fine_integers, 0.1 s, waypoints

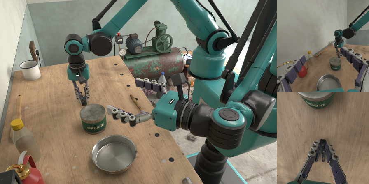R 617 -247 35, 0 0 -100, 98 -18 0, 19. L 532 120 291, 61 -79 -7, -79 -62 5, 116. Camera 649 543 619, -28 -76 -59, -94 35 1
61697,-24656,3509,24081,20116,46,1940,53202,11964,29088,17517,-8071,15946,11600

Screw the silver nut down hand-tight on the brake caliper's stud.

61702,-24673,3469,11315,29305,28,1943,53188,12011,29104,17512,-8077,15955,11600
